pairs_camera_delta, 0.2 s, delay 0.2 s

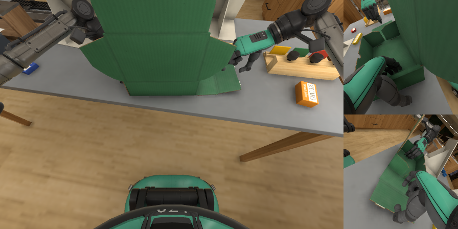R 217 -157 469, -14 46 87, -99 -5 -13, 32, tips 14 16 111, 15 82 113, 7 44 74, -10 40 66, -21 39 60. L -143 -130 490, -2 69 72, -100 3 -5, 73, tips 15 -3 124, 21 -91 125, 4 -91 125, -12 -92 121, -28 -92 108. Base. Head 0 47. Camera 395, 0 -47 -88

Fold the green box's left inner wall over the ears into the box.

R: position x=+16 y=+14 z=+32 rotation rx=-0.3 ry=-13.3 rz=+7.4 grip=+4 thumb thumb_x=+1 thumb_y=-4 thumb_z=+2 index index_x=+0 index_y=+0 index_z=+1 middle middle_x=+0 middle_y=+0 middle_z=+0 ring ring_x=+0 ring_y=+0 ring_z=+0 little little_x=+0 little_y=+0 little_z=+0 | L: position x=+1 y=+7 z=+14 rotation rx=-2.0 ry=-2.2 rz=+1.0 grip=+1 thumb thumb_x=+0 thumb_y=+1 thumb_z=+0 index index_x=+0 index_y=+0 index_z=+0 middle middle_x=+0 middle_y=+0 middle_z=+0 ring ring_x=-10 ring_y=-13 ring_z=-1 little little_x=+0 little_y=+0 little_z=-1 | base forward=+0 left=+0 turn_left=+0.0 | head pan=+0.1 tilt=+0.0
